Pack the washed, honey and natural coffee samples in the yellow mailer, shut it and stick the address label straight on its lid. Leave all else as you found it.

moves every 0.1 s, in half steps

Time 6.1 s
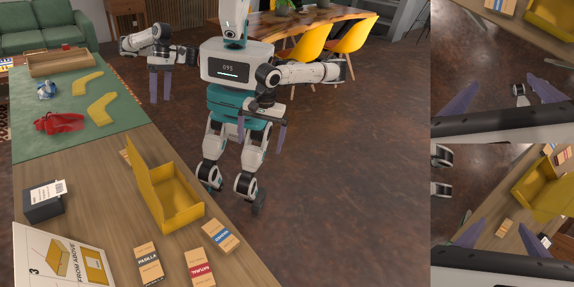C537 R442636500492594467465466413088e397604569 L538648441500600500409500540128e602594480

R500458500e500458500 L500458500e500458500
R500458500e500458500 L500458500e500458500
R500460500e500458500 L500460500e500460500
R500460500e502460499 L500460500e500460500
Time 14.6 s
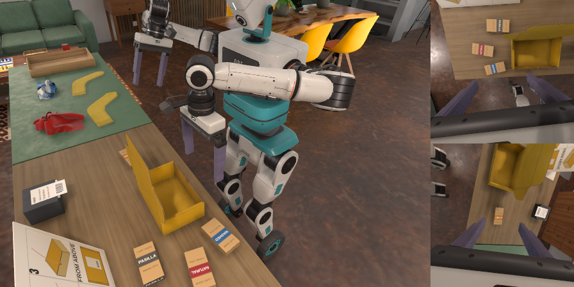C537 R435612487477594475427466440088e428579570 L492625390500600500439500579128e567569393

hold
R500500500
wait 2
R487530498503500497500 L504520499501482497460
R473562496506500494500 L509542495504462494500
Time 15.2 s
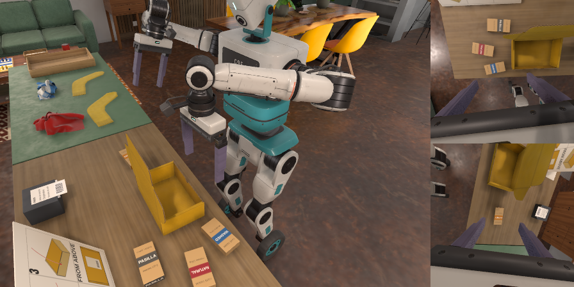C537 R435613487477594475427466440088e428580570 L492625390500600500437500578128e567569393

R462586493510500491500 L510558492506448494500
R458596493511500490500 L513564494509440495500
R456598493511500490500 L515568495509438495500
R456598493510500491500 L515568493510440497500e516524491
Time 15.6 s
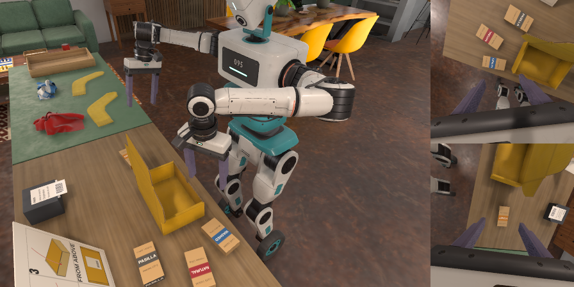C537 R426633486484597483425477438088e426589569 L495638389503600507411500546088e568575391

R456600495510500491500 L515568493510440499500e520522491
R458600495511500490500 L513566494510438499500
R458598493511500490500 L515568493510438499500
R457598491510500491500 L515568493511438501500
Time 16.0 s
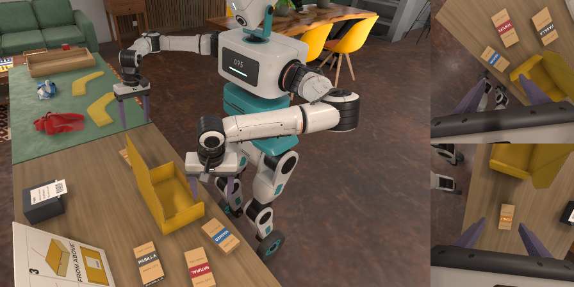C537 R415658485494600493424491436088e425598564 L499655387499599516400500494088e573581389

R458598493510500491500 L515568493511438503500
R458596495510500492500 L515566493510440505500
R465580495507500496500e503524465 L515566493508440506500
R473558496 L513566496508442506500
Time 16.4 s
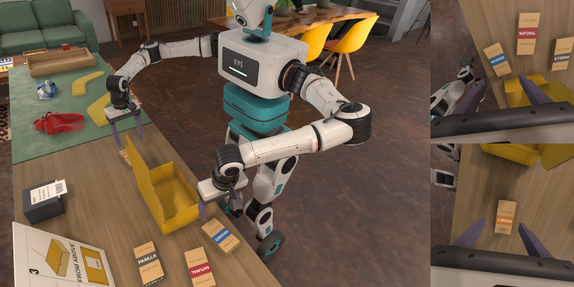C537 R407679483501600500423501436088e426606556 L502670386487597521414500449088e582588388

R487528498 L513562496506460504500
R496508499 L511554494503480501500
L505530496
L502508499
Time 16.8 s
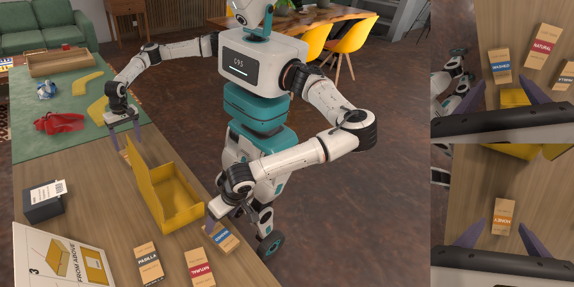C537 R405682483500600500423500436088e426607555 L504682385482596521426500433088e585592388

hold
hold
R500532500 L502534499
R500566500 L502566499500498500500
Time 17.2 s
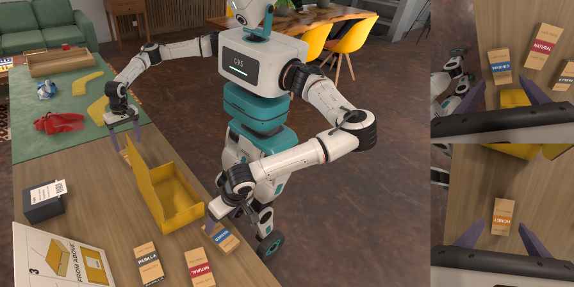C537 R405685483500600500423500436088e426608555 L504684385482596520426500433088e585593387

R500572500 L500570500e480518498
R500558500 L499558498
R500540500 L499538498
R499524498 L500524500
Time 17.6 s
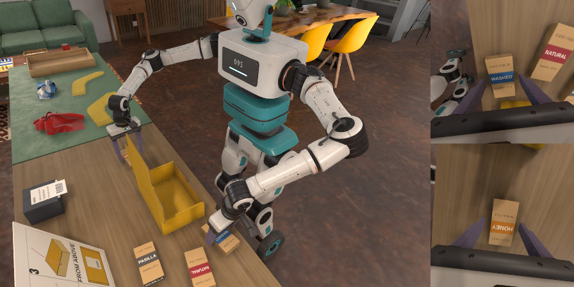C537 R405698483500600500423500436088e427614553 L504697385482596521426500432088e581597387

R502512499 L500512500
hold
hold
R500498500500500500469 L500500500500500500469
hold
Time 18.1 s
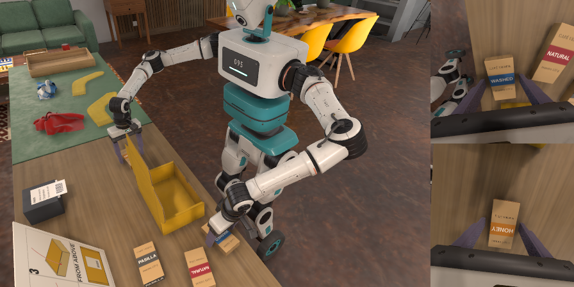C537 R405700483500600500423500436088e427615553 L504699385482596520426500432088e581598387

R500500500
hold
hold
hold
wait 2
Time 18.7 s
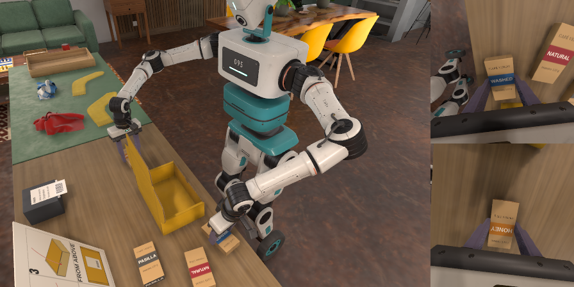C537 R405699483500600500423500436061e427615553 L504699385481596520426500432061e581598387

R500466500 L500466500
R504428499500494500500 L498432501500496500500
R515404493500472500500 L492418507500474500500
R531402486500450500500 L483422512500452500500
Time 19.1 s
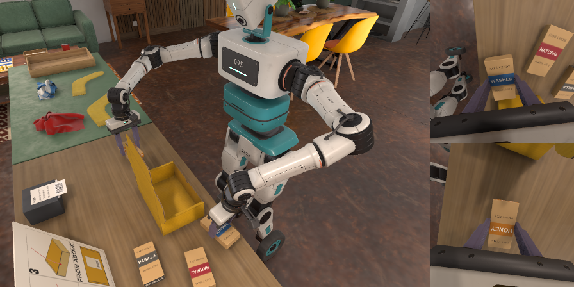C537 R406686482500600500430500429061e426609555 L503687385480596518433500426061e585593387

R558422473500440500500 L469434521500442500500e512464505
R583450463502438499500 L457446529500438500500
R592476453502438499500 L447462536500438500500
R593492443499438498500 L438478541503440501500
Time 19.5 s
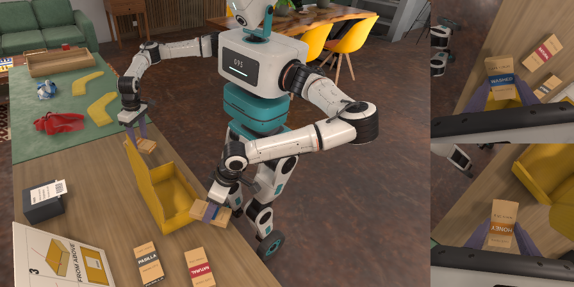C537 R420674476500600500465500407061e426604550 L496676390474596508467499406061e583586388

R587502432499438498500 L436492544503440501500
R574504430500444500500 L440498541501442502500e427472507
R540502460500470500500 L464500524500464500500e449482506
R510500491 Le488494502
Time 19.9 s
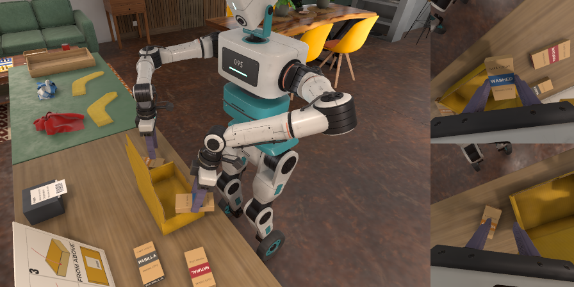C537 R438674462500600500507500400057e429605536 L483674399473596497509500400061e570581389

hold
hold
R487512513500506500531 L477500514500480500500
R474524525500510500500 L451502531500458500500
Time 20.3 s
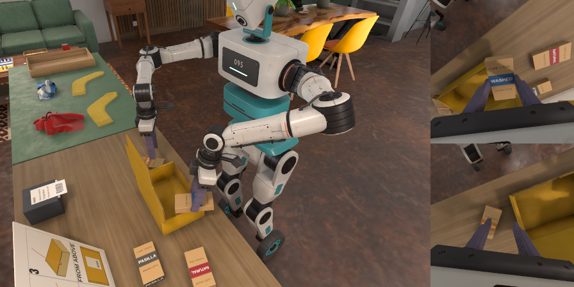C537 R437675463500600500506500400057e429605538 L481674400473596496517501401061e567581389

R466532536500514500500 L436502542500444500500
R462538540500516500500 L431502546500440500500
R468548531500516500500 L434502542498458501500
R476556524500516500500 L443502537e430498531
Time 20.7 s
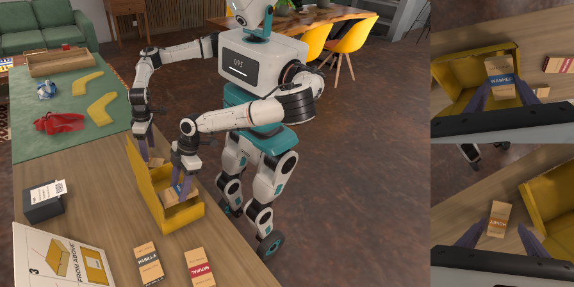C537 R430682470500600500496500400084e427609545 L468675409477596486551500414061e546579396

R486562515500512500500 L467500521501496502500
R494562506500506500500
R498554501 L500498500
R500540500500500500469
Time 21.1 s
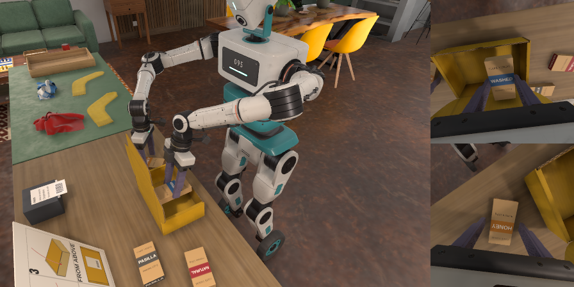C537 R427697473500600500489500401088e428615546 L462675413477596485554500416061e541579398

R500520500
R500506500
hold
hold
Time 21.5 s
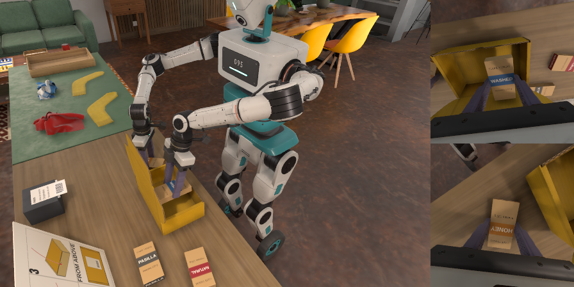C537 R427700473500600500489500401061e429616546 L462675413477596485554500416061e541579398

hold
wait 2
L500516500
L498534501
L498556501500502500500
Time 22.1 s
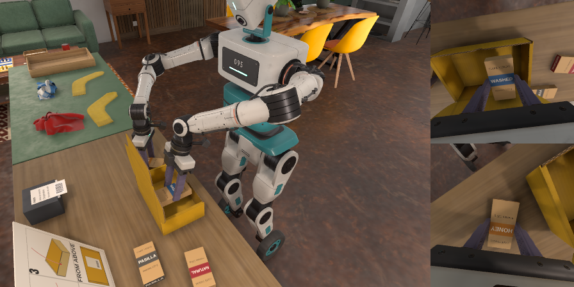C537 R427700473500600500489500401061e429616546 L462679413477596485554500416061e540581398

L500572500
L500578500
L500570500
L501548502
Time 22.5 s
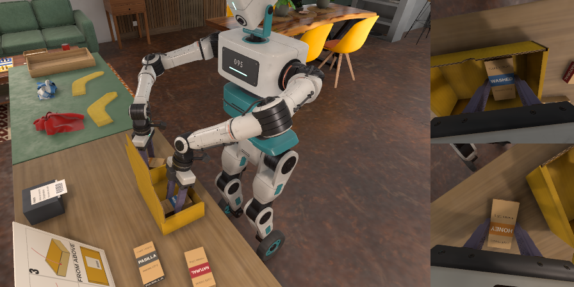C537 R427700473500600500489500401061e429616546 L462696413477596485553500416061e536590399

L500524500500500500512
L500510500
L500502500
hold
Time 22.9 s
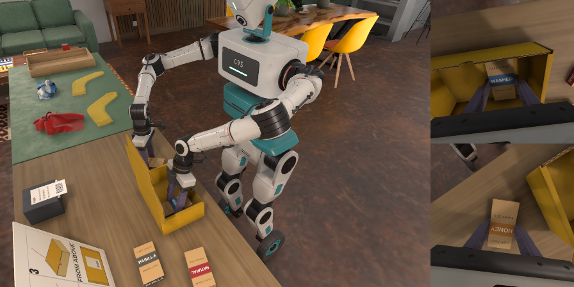C537 R427700473500600500489500401061e429616546 L462698413477596485553500416061e536593399

hold
hold
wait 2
R500462500 L500462500
R502424499498496501500 L500422500500500500515
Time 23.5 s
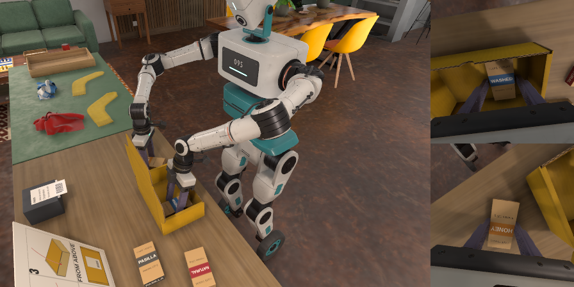C537 R427697473500600500489500401061e428615546 L462695413477596485554500416073e536591399

R507396496498480501500 L500394500
R518394490500464500500 L502384499500504500500
R541424466502458499500 L500380500503522497500
R566464437502456499500 L500380500504544492500
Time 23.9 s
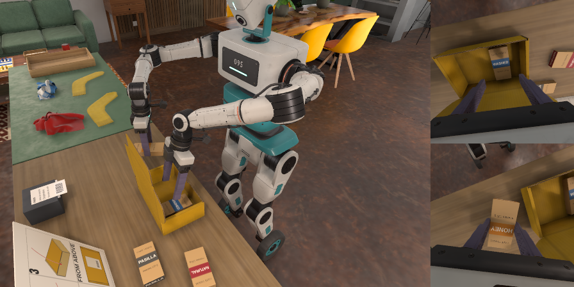C537 R432677469500600499512499401061e427606544 L462670413476596487547500412088e544579397

R566490411500456500500 L502382493503558491500
R557500397500456500500 L507392483503564489500
R551502391498458501500 L523434453501566489500
R545502391498460501500 L539486420501566489500
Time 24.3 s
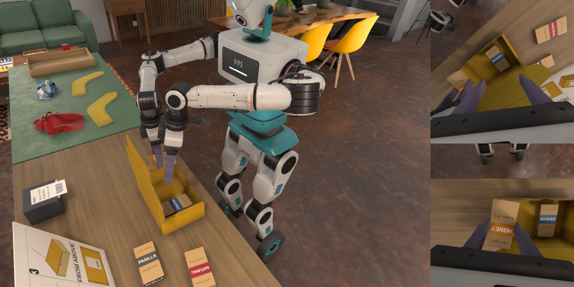C537 R444676451501600501541501409061e436606522 L463649410479598498508500400088e551574395

R537500408498476501500 L546532407498566488500
R527500433 L544558408497566490500e514538485
R512500465 L543570412495566491500e509538489
R503500489498500501500 L543570412493566492500
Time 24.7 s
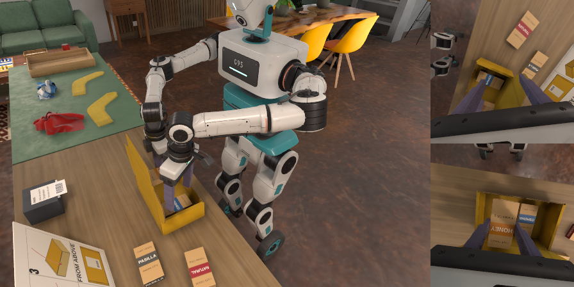C537 R452676433500600500554500416061e446605507 L474659387489599506454500411088e555583391

L544570410492568490500
L544570410491568492500
L543570412490566495500
L541566413490562495500
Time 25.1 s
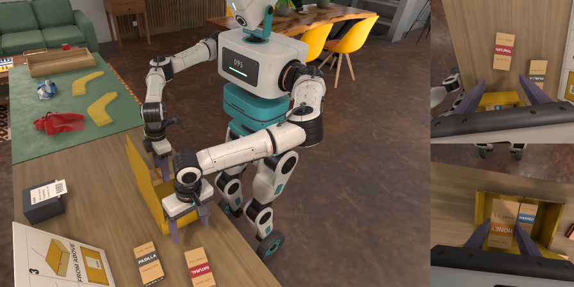C537 R451676432500600500554500416061e446605507 L482672370497600504420500440088e555593390

L533556428492544496500
L525542448495522497500
L514520472
L504506492498502501500
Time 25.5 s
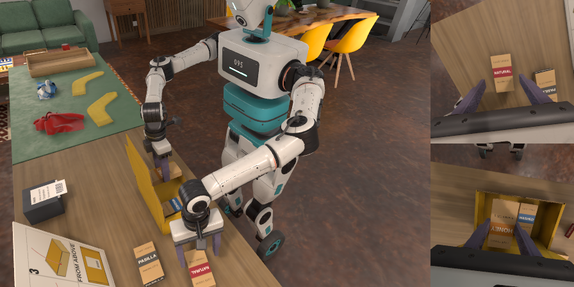C537 R451676432500600500554500416061e446605507 L489684356500600501407501464088e553598390

hold
hold
R493516498
R488534495
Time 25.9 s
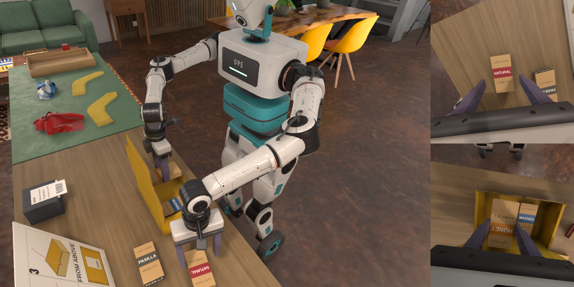C537 R451677432500600500554500416061e446606507 L489684356500600500406500465088e554598390

R492556494
R496572495
R497578499
R500570500
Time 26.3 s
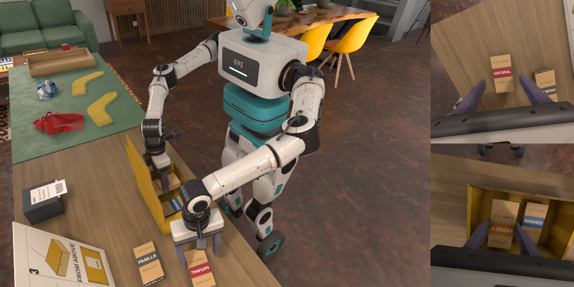C537 R450690431500600500554500416061e449613506 L489684356500600500406500465088e554598390

R500548500
R500524500500500500512
R500508500
hold
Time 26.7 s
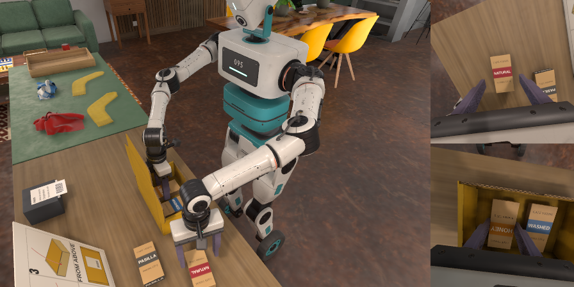C537 R449699431500600500554500416061e451617505 L489684356500600500406500465088e554598390

hold
hold
hold
hold
hold
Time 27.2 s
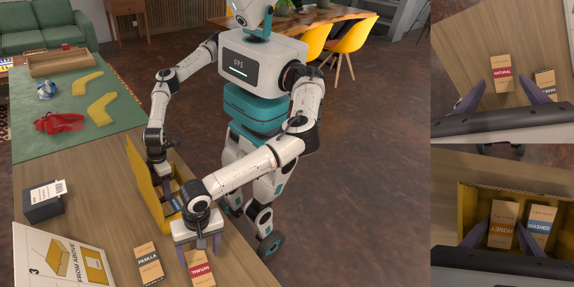C537 R450699431500600500554500416073e451617505 L489684356500600500406500465088e554598390

R500464500 L497530499
R500426500 L497560499
R497400503 L498566501
R495392512500502500500 L500554500
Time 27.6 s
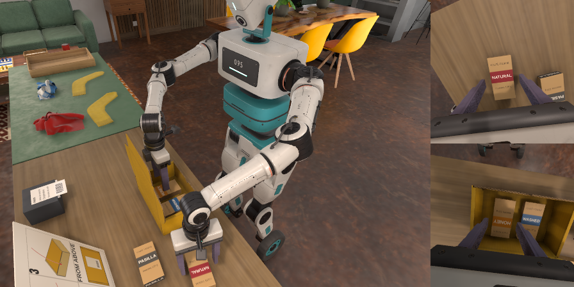C537 R449685432500600500554500416073e447610507 L489694356500600500406500465088e551604391

R484402535500520500500 L500540500
R473422559502538499500 L499524498500502500469
R465444574502552499500 L500510500
R462458584502562499500
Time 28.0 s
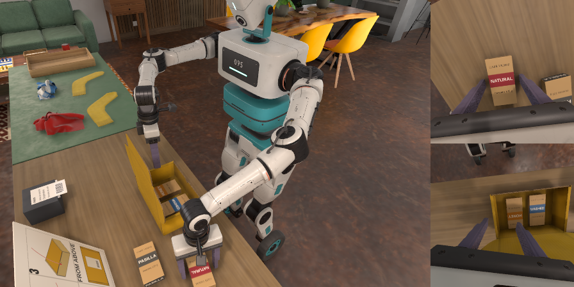C537 R443666445500600500525500403073e437601518 L489700356500600500406500466084e549607393

R463462586501566497500
R461462586501566497500 L500500500
R460464584502566499500
R462462584502564499500
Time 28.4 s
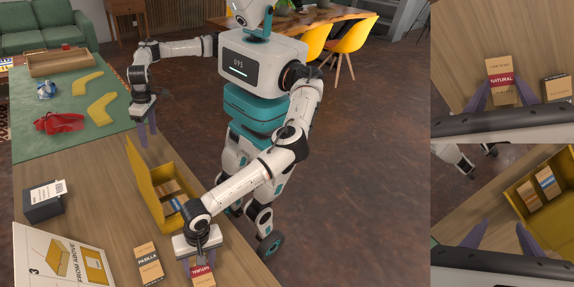C537 R436659462500600499481499402073e429598537 L489700356500600500406500466062e549607392

R462462584502564499500
R461464582502560499500
R468470569502542499500
R477476554502520499500
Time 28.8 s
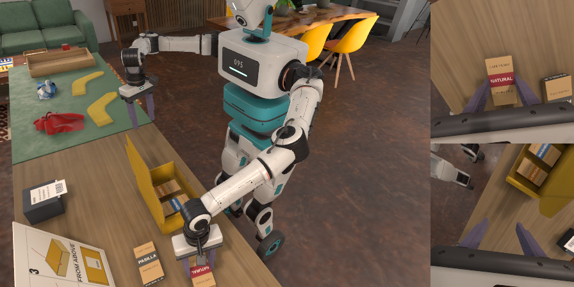C537 R427650481500600500441500419073e425595554 L489700356500600500406500466061e549607393

R487486532500508500500
R495496510500502500500
hold
hold
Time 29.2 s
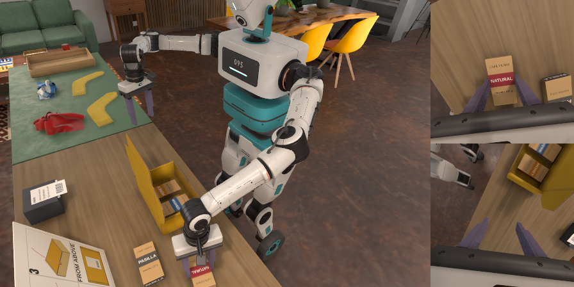C537 R426649484500600500439500421073e425594558 L489700356500600500406500466061e549607392

L500464500
L499426504500506500500
L499400517500526500500e529438486
L500398538500548500500e534434489
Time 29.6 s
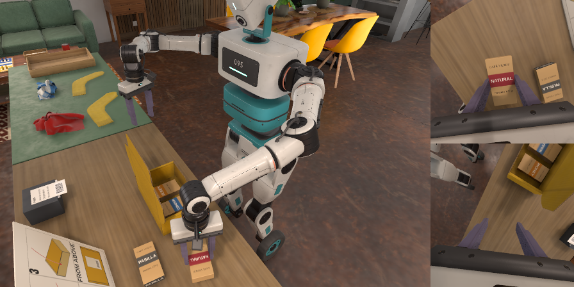C537 R426649484500600500439500421073e425594558 L489683358500600500402500479061e554599390

L500422571500556500500
L499456599502558499500
L488482613502558499500
L472496614502558499500
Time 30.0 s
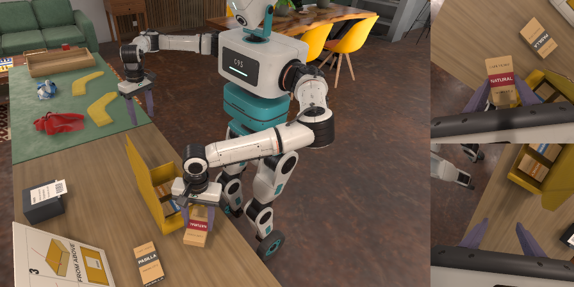C537 R426649483500600500439500420073e425594558 L487675380500600499403500523061e561591389

L454502612502558499500
L441502603502558499500
L431502598500558500500e426496526
L425502594500556500500
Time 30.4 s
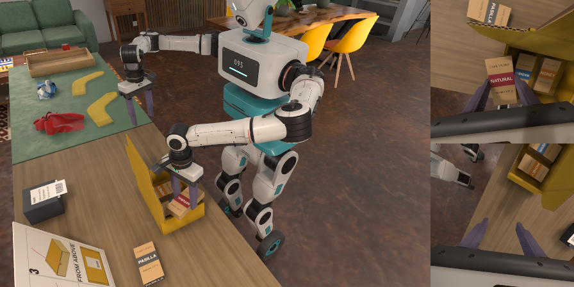C537 R426649484500600500439500420073e425594558 L474676403500600500423500564061e548590393

L422500590500556500500
L423502588501554502500
L435502573501532502500
L453500555
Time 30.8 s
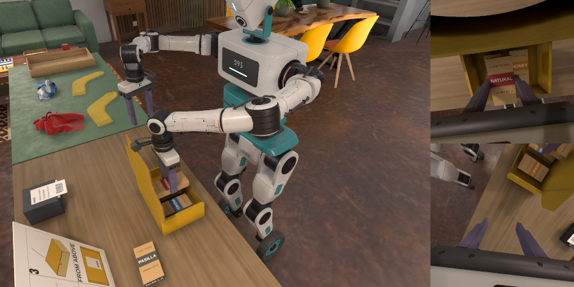C537 R426649484500600500439500420073e425594558 L458676421500600500446500584061e531592402

L476500529
L494500508500500500500
hold
hold
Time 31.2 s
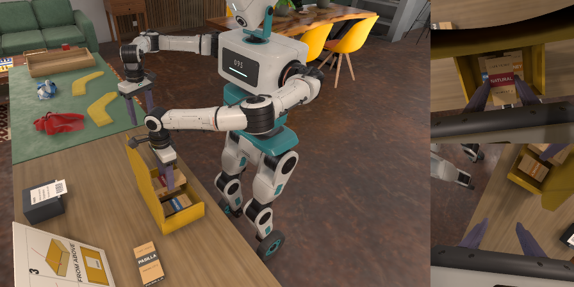C537 R426649483500600500439500420073e425594558 L457676423500600500446500584061e528593405

L496514495
L494534494
L496564495
L499584496
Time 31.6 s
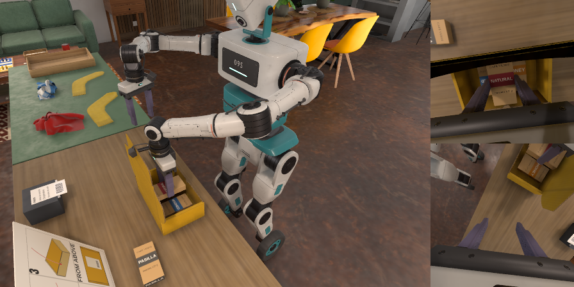C537 R426649484500600500439500420073e425594558 L456687422501600500446500584061e526597406

L499564498
L500532500501500502512
hold
hold
